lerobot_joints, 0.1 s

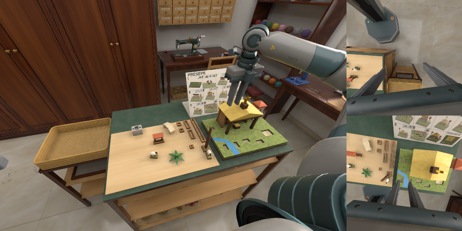R joints 114 81 -99 114 -81 103 45, 455 -511 1080, 0 -1 -100, -21 -98 1, 27. L joints 113 61 -88 122 -68 102 -116, 462 317 1150, 0 0 -100, 0 100 0, 128. Torso joints 715. Base. Head -27 41. Camera 129 -39 1448, 67 -34 -66, -45 -89 0
{"right_j1.pos": 113.6, "right_j2.pos": 81.4, "right_j3.pos": -98.6, "right_j4.pos": 113.5, "right_j5.pos": -81.3, "right_j6.pos": 102.5, "right_j7.pos": 45.1, "right_grip.pos": 21, "left_j1.pos": 113.4, "left_j2.pos": 60.7, "left_j3.pos": -88.2, "left_j4.pos": 122.0, "left_j5.pos": -68.2, "left_j6.pos": 102.4, "left_j7.pos": -116.0, "left_grip.pos": 100, "t1.pos": 715.1, "forward.pos": 0.0, "left.pos": 0.0, "turn_left.pos": 0.0, "pan.pos": -27.0, "tilt.pos": 41.5}

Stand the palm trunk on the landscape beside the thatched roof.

{"right_j1.pos": 110.8, "right_j2.pos": 78.2, "right_j3.pos": -98.3, "right_j4.pos": 121.3, "right_j5.pos": -79.6, "right_j6.pos": 98.4, "right_j7.pos": 55.9, "right_grip.pos": 21, "left_j1.pos": 113.4, "left_j2.pos": 60.7, "left_j3.pos": -88.2, "left_j4.pos": 122.0, "left_j5.pos": -68.2, "left_j6.pos": 102.4, "left_j7.pos": -116.0, "left_grip.pos": 100, "t1.pos": 715.0, "forward.pos": -0.2, "left.pos": 0.0, "turn_left.pos": 0.0, "pan.pos": -26.9, "tilt.pos": 41.5}
